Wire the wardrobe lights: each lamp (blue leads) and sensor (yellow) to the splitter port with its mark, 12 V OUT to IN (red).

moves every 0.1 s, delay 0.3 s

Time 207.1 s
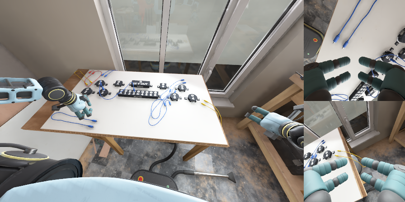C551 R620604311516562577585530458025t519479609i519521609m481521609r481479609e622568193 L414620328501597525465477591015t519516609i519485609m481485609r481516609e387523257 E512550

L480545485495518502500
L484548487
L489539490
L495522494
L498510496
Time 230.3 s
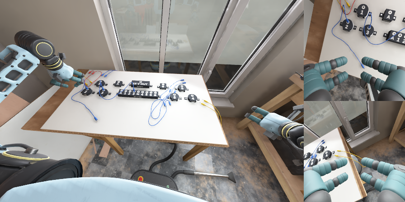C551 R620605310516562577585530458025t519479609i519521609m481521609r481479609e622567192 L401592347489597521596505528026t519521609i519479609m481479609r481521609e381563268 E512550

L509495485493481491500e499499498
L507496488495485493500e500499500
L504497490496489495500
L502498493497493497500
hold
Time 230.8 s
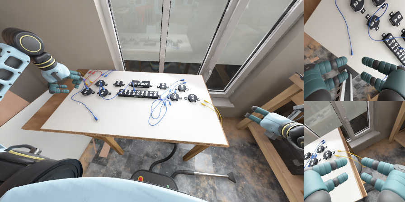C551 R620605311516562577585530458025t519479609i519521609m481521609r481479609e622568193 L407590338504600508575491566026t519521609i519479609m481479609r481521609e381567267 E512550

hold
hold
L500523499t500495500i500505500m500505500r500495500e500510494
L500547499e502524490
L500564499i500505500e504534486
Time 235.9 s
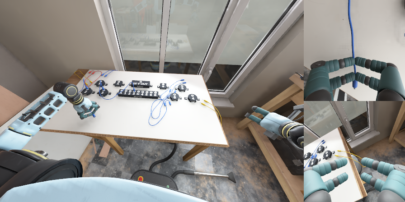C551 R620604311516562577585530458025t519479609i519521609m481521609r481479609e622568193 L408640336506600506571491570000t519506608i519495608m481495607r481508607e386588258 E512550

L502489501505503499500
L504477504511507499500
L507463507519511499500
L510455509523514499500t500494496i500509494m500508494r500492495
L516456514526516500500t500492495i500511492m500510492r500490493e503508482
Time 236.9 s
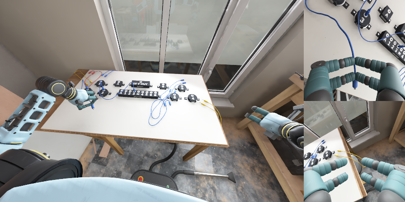C551 R620605311516562577585530458025t519479609i519521609m481521609r481479609e622568193 L417618345513588545586467539000t519506608i519495608m481496607r481508607e387592250 E512550

L540491535530513507500
L540491534531512507500
L540491533531511508500
L540492532531510509500r500483484
L541492532531508510500
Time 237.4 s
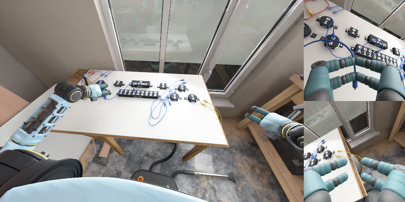C551 R620605311516562577585530458025t519479609i519521609m481521609r481479609e622568193 L434614362518563576594467505000t519506608i519495607m481496607r481507608e391597253 E512550

L541493532531507511500
L541493532531506511500
L539497531530505511500
L533515530524503509500
L526533527517502507500
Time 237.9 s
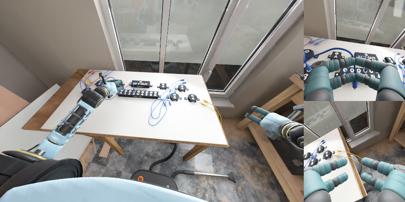C551 R620605311516562577585530458025t519479609i519521609m481521609r481479609e622567193 L451609377521527594597486483000t519506608i519495607m481496607r481507608e405610259 E512550

L517540521509501504500
L510535513t500488490
L504521506
L501510502
Lt500490492i500514487m500514487r500486488
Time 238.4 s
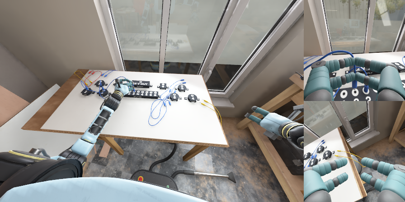C551 R620605310516562577585530458025t519479609i519521609m481521609r481479609e622568192 L461620389522506597598500478000t519505608i519495607m481496607r481507607e425620262 E512550

Lt500493495i500510492m500510492r500490492
Lt500494497i500508495m500507495r500493495
Li500508494m500508494
Lt500494496
Li500509493r500492494
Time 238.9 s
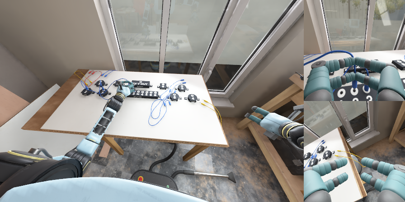C551 R620605310516562577585530458025t519479609i519521609m481521609r481479609e622568192 L461623390522506597598500478000t519506608i519495608m481496608r481507608e427621263 E512550

L499500499
L499504499
L499506500
L500507501
L500506502
L500505502
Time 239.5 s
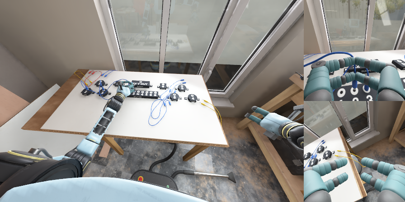C551 R620605310516562577585530458025t519479609i519521609m481521609r481479609e622568192 L461624390522506597598500478000t519506609i519495608m481496608r481507608e428621263 E512550

L500505502
L500505501
L499504500
L498503497
L498502495t500492494i500511491m500510491r500490492
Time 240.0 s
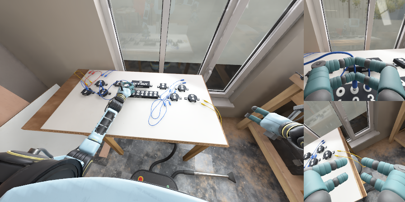C551 R620605310516562577585530458025t519479609i519521609m481521609r481479609e622568192 L462627391522506597598500478000t519506609i519495608m481496608r481508608e429621263 E512550

L498501494t500491492i500513489m500512489r500488490
L498501495t500490491i500514487m500514487r500486488
L498501496500500500500t500489490i500516485m500516485r500485486
L498502497t500488489i500517483m500517483r500483484
Li500518482m500518481r500483483
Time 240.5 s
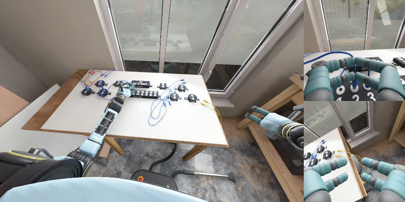C551 R620605310516562577585530458025t519479609i519521609m481521609r481479609e622568193 L461627390522506597598500478000t519506609i519495608m481495608r481508608e429621262 E512550

Lt500487489m500518482
hold
Li500517483
Lr500482483
hold
L498505498m500518481
L498507499
L498510499
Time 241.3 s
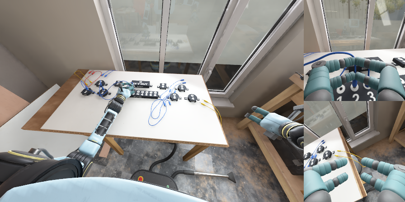C551 R620605310516562577585530458025t519479609i519521609m481521609r481479609e622568193 L461627390522505597597500478000t519505608i519496608m481496609r481508608e429621262 E512550

L498512498
L498515498
L498516498
hold
hold
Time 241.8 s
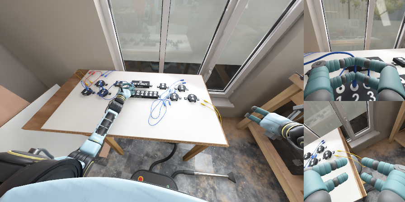C551 R620605311516562577585531458025t519479609i519521609m481521609r481479609e622568194 L461628390522504597597500478000t519505608i519496608m481496609r481508609e430622263 E512550

hold
L497508499
L497501499
L497491500r500482482
L498484499
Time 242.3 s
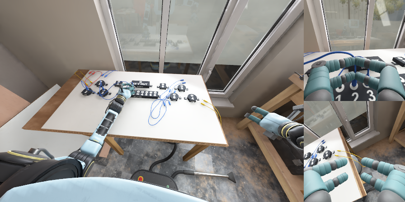C551 R620605311516562577585530458025t519479609i519521609m481521609r481479609e622568194 L461629390522505597597500478000t519505608i519496608m481495609r481508609e430622263 E512550

L499480497e489496501
L500478495e489496501
L500489495e493497501
Lt500489491i500515486m500515485r500485486e497499501
Lt500492494i500511491m500511490r500489491
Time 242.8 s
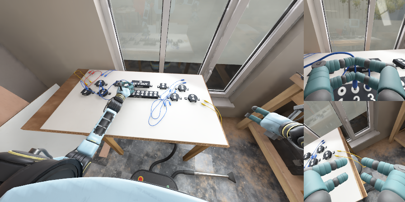C551 R620605310516562577585530458025t519479609i519521609m481521609r481479609e622568192 L461624389522505597598500478000t519505608i519496608m481496609r481507608e428621261 E512550

Lt500494496i500509494m500509493r500492494
Lr500491493
L499499498i500509493m500509492
Lt500493495
hold
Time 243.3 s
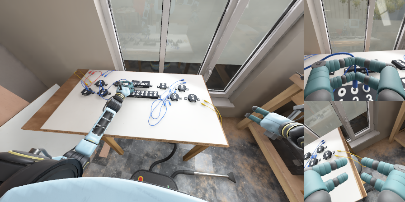C551 R620605310516562577585530458025t519479609i519521609m481521609r481479609e622568192 L461622389522506597598500478000t519506609i519495609m481496609r481508609e426620262 E512550

hold
L500504502
L500508503
L500509504
L499508503
L499506502
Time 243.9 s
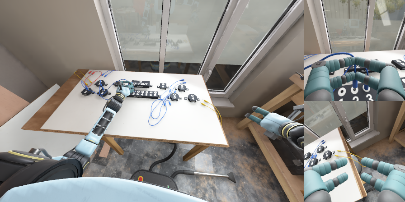C551 R620605310516562577585530458025t519479609i519521609m481521609r481479609e622568192 L461623389522506597598500478000t519506609i519495609m481496609r481508609e426620262 E512550

L500505502
L500505501
L500505500
L499505498
L498504496t500492493i500511490m500511490r500489491
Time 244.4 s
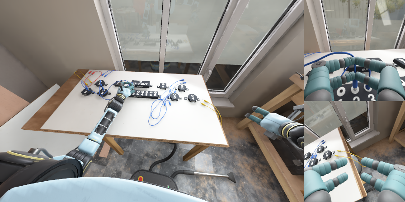C551 R620605310516562577585530458025t519479609i519521609m481521609r481479609e622568192 L461627391522505597598500478000t519506609i519495609m481496609r481508609e429621263 E512550

L497503494t500491492i500513488m500513488r500487489
L497503493t500489491i500515486m500514486r500485487
Lt500488490i500516485m500516484r500484485
Lt500487489i500518483m500517482r500482483
Lt500487488i500518481m500518480r500482481
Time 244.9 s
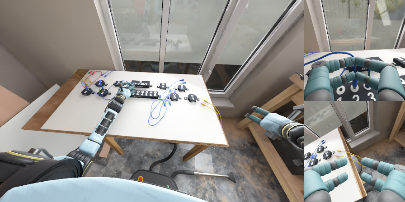C551 R620605311516562577585530458025t519479609i519521609m481521609r481479609e622568193 L461627390522505597598500478000t519505609i519495609m481496609r481508609e429621263 E512550

Lm500518481
Li500518482
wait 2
L498504498
L498506497
L498509497
L498511497
L498512498
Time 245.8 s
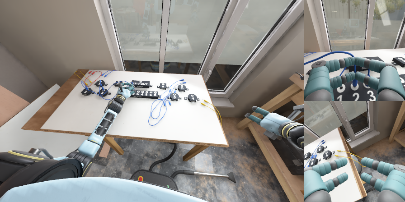C551 R620605310516562577585530458025t519479609i519521609m481521609r481479609e622568193 L461627389522505597597500478000t519505608i519495608m481496609r481508609e429621262 E512550

hold
L498508499
hold
hold
L498503499
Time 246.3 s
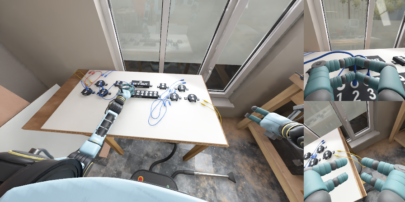C551 R620605311516562577585530458025t519479609i519521609m481521609r481479609e622568193 L461629390522504597597500478000t519505608i519495608m481496609r481508609e430622262 E512550

L498499499r500482482
Lt500492492i500512488m500512487r500487487
Lt500502497i500500496m500500495r500497495
Lt500509500i500491500m500491499r500506499
Lt500510501i500489501m500489500r500508500
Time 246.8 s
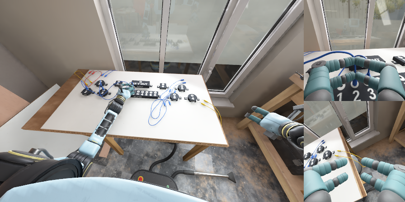C551 R620605311516562577585530458025t519479609i519521609m481521609r481479609e622567193 L461628389522506597598500478000t519505608i519495608m481496609r481508609e429621261 E512550

Lt500509502i500489503m500489502r500509502
L499499499t500504501i500495501m500495501r500504501
Lt500500501r500501501
Lt500502500i500498500m500498500r500502500
L498499495t500502500
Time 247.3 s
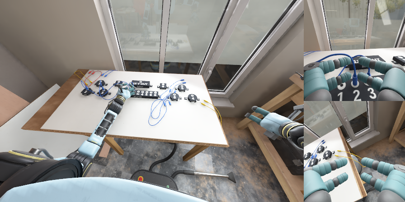C551 R620605310516562577585530458025t519479609i519521609m481521609r481479609e622568192 L461628389522506597598500478016t519516609i519484609m481484609r481516609e429621261 E512550

L497498491t500505500i500495500m500495500r500505500
L495496483
L494495477
L493493473
L494492475r500501500
L496494483
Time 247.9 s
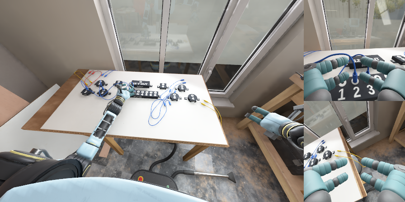C551 R620605310516562577585530458025t519479609i519521609m481521609r481479609e622568192 L460628386522506597598500478024t519520609i519480609m481481609r481519609e428622258 E512550

hold
hold
L499500499
hold
R498499500500499499500
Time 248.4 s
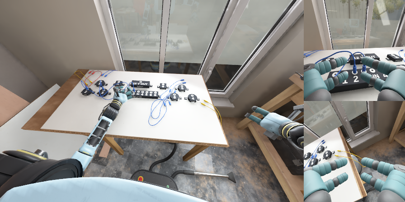C551 R620605311516562577585530458025t519479609i519521609m481521609r481479609e622568193 L458625377522506597598500478026t519521609i519479609m481479609r481521609e424622250 E512550

R494500507496495494500
R487502515492489488500
R470503520487481481500
R454505519484475476500
R441506516482470473500
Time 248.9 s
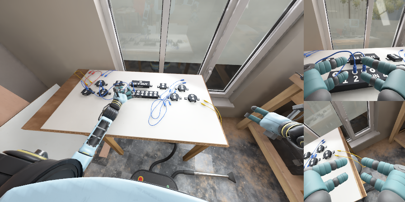C551 R620605311516563576587528459025t519479609i519521609m481521609r481479609e623567194 L458625377522506597598500478026t519521609i519479609m481479609r481521609e424622250 E512550

R436507513481467473500 L499499499
R434507510481466475500e503472571
R434508507481465476500t500505500i500495500m500495500r500505500e496470573
R435508503481464477500e488470572
R436508498481463479500t500502500i500498500m500497500r500503500e481472568
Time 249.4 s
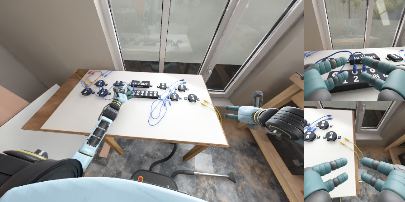C551 R600608319513575565599488494025t519479609i519521609m481521609r481479609e630557217 L458625377522506597598500478026t519521609i519479609m481479609r481521609e424622250 E512550

R437509493482461481500t500504498i500494497m500494497r500506497e475475562
R439509491482460483500t500501500i500499500m500499500r500501500
R441509493483460485500t500503498i500495497m500495497r500505497
R442508496483459486500t500499501i500501501m500501501r500499501
R443508499483458488500
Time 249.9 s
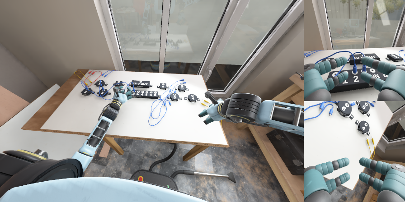C551 R571612320511587548576462553017t519484609i519517609m481516609r481484609e624545248 L458625377522506597598500478026t519521609i519479609m481479609r481521609e425622249 E512550

R444507500483458490500t500499501
R446507500484457492500m500501501r500499501
R447506500485457494500
R448505500485456496500
R449505500485456497500
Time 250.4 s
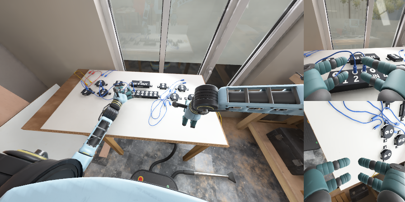C551 R546616318507596528518471594014t519484609i519515609m481515609r481485609e607539271 L458625377522506597598500478026t519521609i519479609m481479609r481521609e425622249 E512550

R450508500486456499500
R451514501488459501500
R458530502491470502500
R468546502496483502500e464529514
R479548502499493501500
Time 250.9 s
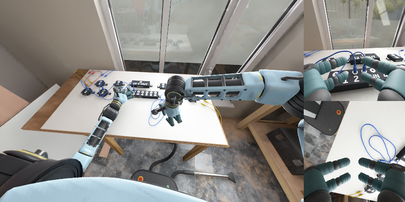C551 R520620317502600506447497585015t519484609i519516609m481516609r481484609e584544286 L458625377522506597598500478026t519521609i519479609m481479609r481521609e425622249 E512550

R487539501
R494523500
hold
hold
hold
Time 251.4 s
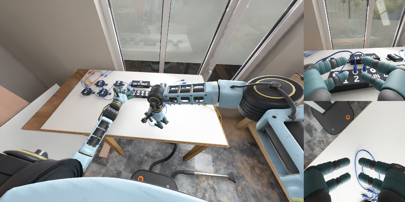C551 R507637318501600499429502571015t519484609i519516609m481516609r481484609e572555290 L458626377522506597598500478026t519521609i519479609m481479609r481521609e425622249 E512550

hold
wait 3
R502499499
hold
hold
R501500499
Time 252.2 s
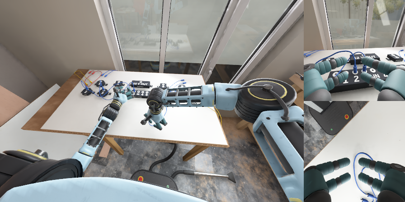C551 R507639318500600500430500571015t519484609i519516609m481516609r481484609e573555290 L458626377522506597598500478026t519521609i519479609m481479609r481521609e425622249 E512550

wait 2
R502509499
R502518500i500499500m500499500r500501500
R502522500t500502498i500497498m500497498r500503498
R501520499t500501500i500500501m500499500r500501500
R501516499t500502499i500497498m500497498r500503498
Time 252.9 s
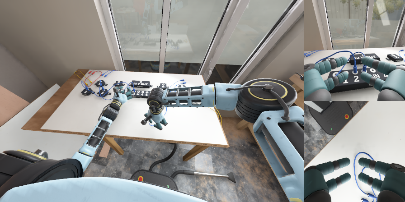C551 R508640318500600500430500571015t519484609i519516609m481516609r481484609e573556290 L458626377522506597598500478026t519521609i519479609m481479609r481521609e425622249 E512550

R500513498t500504498i500495497m500495497r500505497
R500509499t500500501i500500501m500500501r500500501
R501506499
R501504499
hold
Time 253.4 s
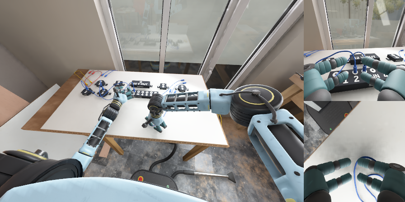C551 R508649318500600500430501571008t519488607i519512607m481511607r481489607e571561291 L458626377522506597598500478026t519521609i519479609m481479609r481521609e425622249 E512550

Ri500503503
Rt500505500i500498503m500495500r500505500
hold
Ri500497502
Rt500505500i500503502m500495500r500505500
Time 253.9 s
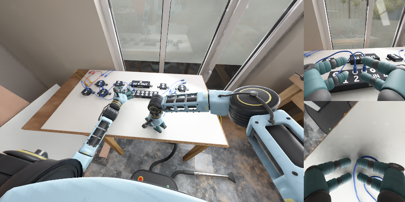C551 R508650319500600500430500571009t519486609i519512607m481513609r481487609e571562291 L458626377522506597598500478026t519521609i519479609m481479609r481521609e425622250 E512550

Rt500505500m500495500r500505500
Rt500505500
Rt500505500m500497500r500501500
Rt500503500i500502502m500499499
R502502498t500504496i500494497m500491494r500509494
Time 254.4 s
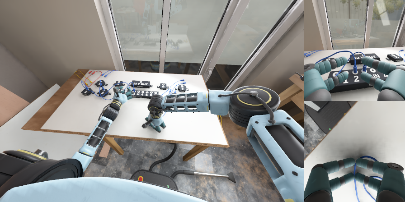C551 R508650319500600500430500571000t519495609i519511607m481508609r481493609e571562291 L458626377522506597598500478026t519521609i519479609m481479609r481521609e425622250 E512550

R502500498t500508492i500486491m500484487r500516487
R502496498t500511488i500482485m500480480r500520480
R501489498t500510490i500483486m500481481r500519481
R500482499i500484487m500482482r500518482
R500475499i500485488
R500471499
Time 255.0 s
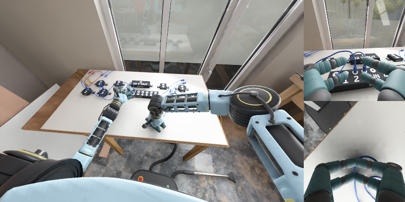C551 R508649318500600500430500571000t519499607i519508606m481505608r481495608e571561290 L458626377522506597598500478026t519521609i519479609m481479609r481521609e425622249 E512550

R501478499
hold
hold
hold
hold
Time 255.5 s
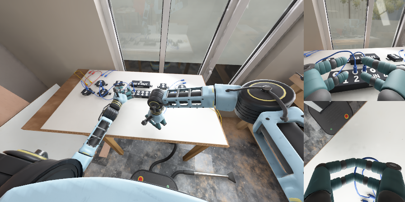C551 R508639318500600500430500571000t519499607i519508605m481505608r481495608e573556290 L458626377522506597598500478026t519521609i519479609m481479609r481521609e425622249 E512550

R507492498500502500500
R515483497500505500500
R525471496500508500500
R531465494500510500500
R535460494500510500500
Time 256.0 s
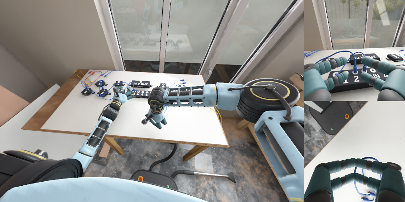C551 R509638318500600500431500572000t519499607i519508605m481505608r481495608e574555290 L458626377522506597598500478026t519521609i519479609m481479609r481521609e425622249 E512550

R537460494500511500500
R541467493499511500500e536479480
R546477491499512500500
R550488490499512499500
R552495489499512499500
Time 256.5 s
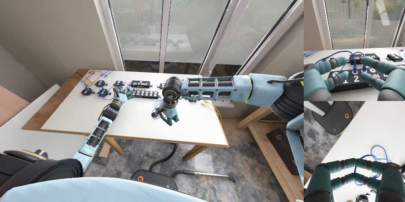C551 R525620316500600501444499583000t519499607i519508605m481505608r481495608e591544283 L458626377522506597597500478026t519521609i519479609m481479609r481521609e425622249 E512550

R554500488499511499500
R554501488499511499500
R554502488500511499500
R554503488500512499500e531503464
R552509488500512500500e528506464
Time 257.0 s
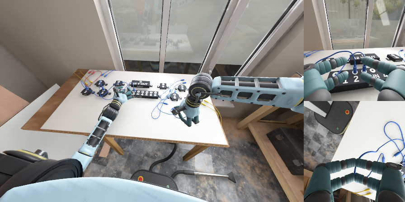C551 R548617312500600500459500591000t519499607i519508605m481505608r481495608e609542270 L458625377522506597597500478026t519521609i519479609m481479609r481521609e424621249 E512550

R549517488499512500500e523508467
R544527488499511499500e519514472
R540533489499511499500e514517478
R537537490500511499500r500518482e512516480
R535537490500511499500
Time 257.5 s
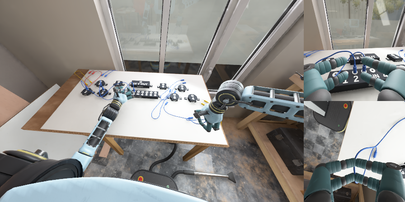C551 R570623307499600500476500597000t519499607i519508605m481505608r481495608e621545255 L458625377522506597597500478026t519521609i519479609m481479609r481521609e424622250 E512550

R529531491500509499500
R522523493500506499500
R512513496
R505505498501502500500
hold
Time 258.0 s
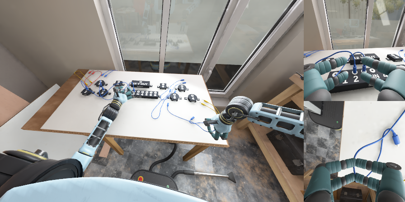C551 R584638304500600499491501600000t519499607i519508605m481505608r481495608e625552247 L458625377522506597598500478026t519521609i519479609m481479609r481521609e424622250 E512550

R499499499
hold
R499501499
R500506499
R500513499
R500518500
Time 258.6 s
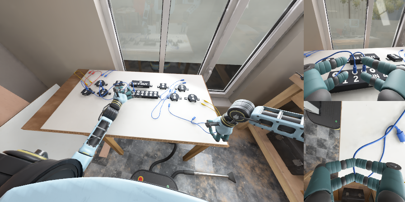C551 R586639303500600500493500600000t519499607i519508605m481505608r481495608e626553246 L458625377522506597598500478026t519521609i519479609m481479609r481521609e425622250 E512550

R499518499t500510491r500518483e499512506
R499512499t500504495i500491493m500489489r500511489e499510503
Rt500491500i500502500m500503497r500497497e500506501
Rt500483502i500511504m500513501r500486501
Ri500512504m500515501r500484501
